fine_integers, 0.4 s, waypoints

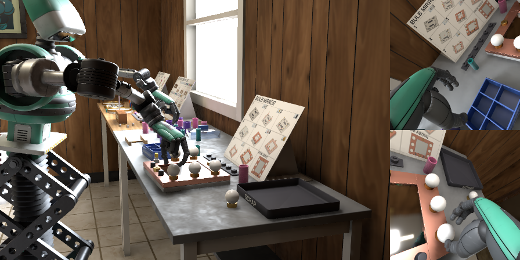R 485 -106 857, 0 -1 -100, 91 -42 0, 38, tips 13 19 124, 24 72 125, 5 71 125, -10 42 56, -22 41 51. L 440 358 913, 1 -1 -100, -99 17 -1, 55, tips 15 -12 124, 24 -82 126, 7 -82 125, -10 -40 66, -22 -39 60. Base. Camera 510 -1467 1222, 3 98 -19, 100 -3 -1
48468,-10560,85717,26425,16948,-109,3827,1329,1863,12446,2397,7235,12538,503,7145,12505,-1038,4230,5627,-2186,4149,5142,44011,35820,91342,20234,-24026,139,5530,1482,-1164,12442,2400,-8222,12570,651,-8167,12549,-1009,-4009,6608,-2158,-3887,5977,0,0,0

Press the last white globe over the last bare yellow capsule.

53461,-15424,88012,26436,16941,-140,5567,1438,1047,12446,2398,8184,12536,603,8186,12500,-1030,4042,6206,-2111,3849,5657,44007,35788,91342,20235,-24029,134,5508,1482,-1203,12442,2392,-8244,12568,647,-8212,12547,-1015,-4008,6588,-2128,-3942,5919,-3,-3,-2
